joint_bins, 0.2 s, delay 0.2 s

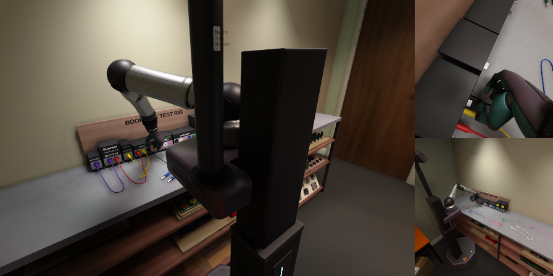R joints -35 77 -49 75 58 38 75, 675 53 55, 29 43 -85, 1 -89 -45, 9, tips 17 30 106, 18 65 108, 6 43 74, -10 39 65, -21 40 58. Torso joints 806. Base. Camera -328 346 515, 76 -52 -38, -58 -82 -3

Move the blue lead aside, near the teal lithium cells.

167 99 172 151 132 89 38 27 128 128 128 128 128 128 128 128 128 128 128 128 128 128 128 128 128 128 128
